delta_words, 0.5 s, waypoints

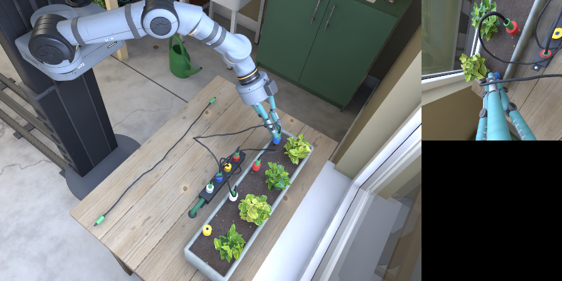R 256 828 622, 51 77 -38, -83 32 -46, 15. Base. Camera 973, 4 82 57, 100 -5 0

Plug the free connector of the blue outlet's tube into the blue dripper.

R up 2 tipaway 0 open 15 B500500500
